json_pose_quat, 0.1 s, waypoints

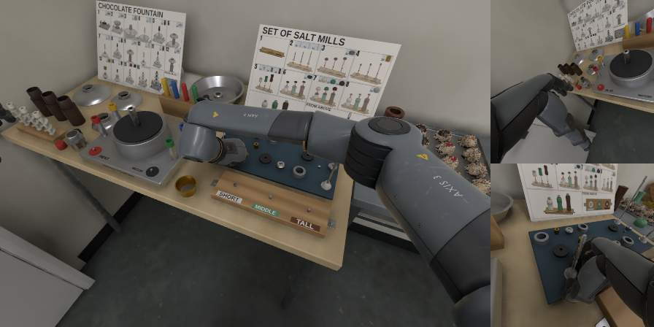R 611 52 869, 36 20 -91, 37 -93 -6, 13, tips 18 23 107, 25 60 109, 6 44 74, -13 40 66. L 443 453 1108, 1 1 -100, -88 -47 -1, 96, tips 17 13 122, 29 -106 123, 6 -107 125, -18 -107 121. Base. Head 0 49. Camera 128 0 1392, 66 0 -75, 0 -100 0
{"right": {"position": [0.611, 0.052, 0.869], "rotation": [0.069, -0.961, -0.176, -0.202], "gripper": 0.013, "thumb": [0.018, 0.023, 0.107], "index": [0.025, 0.060, 0.109], "middle": [0.006, 0.044, 0.074], "ring": [-0.013, 0.040, 0.066]}, "left": {"position": [0.443, 0.453, 1.108], "rotation": [0.007, -0.859, 0.512, -0.001], "gripper": 0.096, "thumb": [0.017, 0.013, 0.122], "index": [0.029, -0.106, 0.123], "middle": [0.006, -0.107, 0.125], "ring": [-0.018, -0.107, 0.121]}, "base": [0.000, 0.000, 0.000], "head": [0.000, 0.851]}

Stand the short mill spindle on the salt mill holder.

{"right": {"position": [0.611, 0.052, 0.868], "rotation": [0.066, -0.961, -0.180, -0.199], "gripper": 0.008, "thumb": [0.017, 0.026, 0.106], "index": [0.025, 0.058, 0.107], "middle": [0.006, 0.044, 0.072], "ring": [-0.013, 0.040, 0.064]}, "left": {"rotation": [0.007, -0.858, 0.514, 0.001]}, "head": [-0.009, 0.850]}
